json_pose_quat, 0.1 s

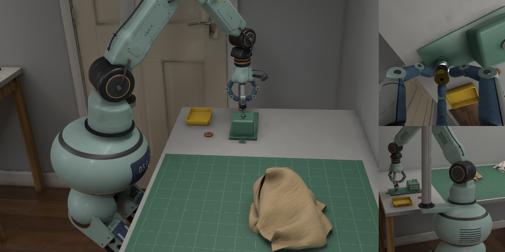R 304 363 855, 0 1 -100, -72 -70 -1, 32, tips 0 -24 132, 21 12 132, -20 12 132. Base. Camera 670 -1220 1549, -31 84 -44, 95 32 -5
{"arm": {"position": [0.304, 0.363, 0.855], "rotation": [0.003, -0.921, 0.389, 0.001], "gripper": 0.032, "thumb": [0.000, -0.024, 0.132], "index": [0.021, 0.012, 0.132], "middle": [-0.020, 0.012, 0.132]}, "base": [0.000, 0.000, 0.000]}

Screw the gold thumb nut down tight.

{"arm": {"rotation": [0.003, -0.920, 0.393, 0.001], "gripper": 0.027, "thumb": [0.000, -0.019, 0.132], "index": [0.017, 0.010, 0.132], "middle": [-0.016, 0.010, 0.132]}}
